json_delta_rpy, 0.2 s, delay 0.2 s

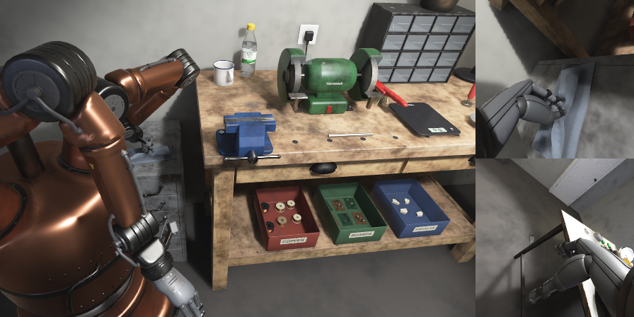R 427 40 787, 0 0 -100, 100 0 0, 81, tips 13 -10 103, 18 89 104, 3 90 105, -11 90 102. L -185 452 654, 0 0 -100, 35 -94 0, 1, tips 14 -31 105, 18 -45 106, 3 -44 105, -11 -41 102. Camera 684 -178 1472, -43 65 -63, 80 59 6

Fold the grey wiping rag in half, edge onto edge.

{"left": {"position": {"x": 3.9, "y": -1.7, "z": 9.2}, "grip": 0.36, "index": {"index_x": 0.1, "index_y": 0.4, "index_z": -1.1}, "middle": {"middle_x": 0.0, "middle_y": 0.4, "middle_z": -0.9}, "ring": {"ring_x": 1.0, "ring_y": -1.5, "ring_z": 0.3}}}
